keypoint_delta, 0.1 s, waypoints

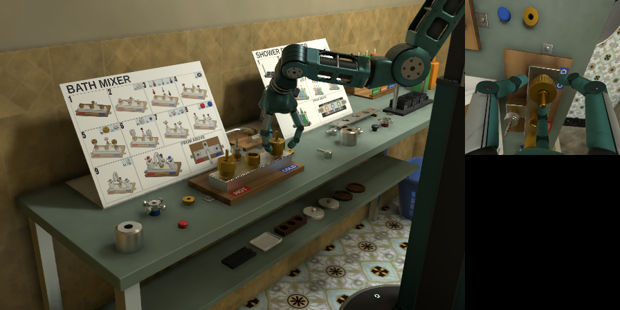R 123 447 1178, 1 100 0, 41 0 -91, 58, tips 0 -37 152, 33 19 152, -32 19 152. Base. Camera 526, 0 38 92, 100 -1 0

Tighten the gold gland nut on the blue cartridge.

R500500498481499494518499506t500500500i500500500m499500500 B500500500
